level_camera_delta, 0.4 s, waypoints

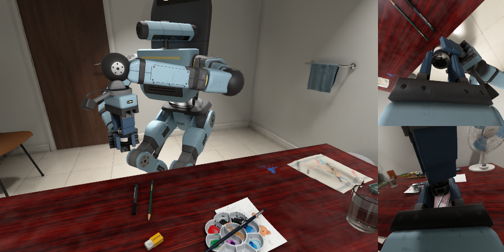R -197 261 562, 39 -21 -90, -92 -1 -40, 33. L -197 217 564, 0 100 0, -75 0 66, 36. Camera 1163, 0 35 94, 100 1 0

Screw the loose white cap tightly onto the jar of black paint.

R499499500500500500493 L501501501500594499497
